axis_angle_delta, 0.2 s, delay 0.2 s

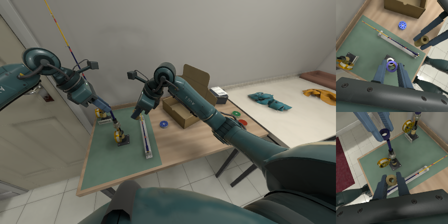R 475 0 211, 21 57 -80, 94 -34 1, 23. L 516 106 238, 14 -40 -91, -95 -32 0, 27. Base. Head -17 41. Camera 110 -25 517, 72 -22 -66, -30 -95 0

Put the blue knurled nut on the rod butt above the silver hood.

right position: 0.0 0.0 0.0; gripper: 1.7
left position: 0.3 -0.8 -2.1; rotation: -0.48 -0.73 0.50 0.1; gripper: 2.1
base: 0.0 0.0 0.0
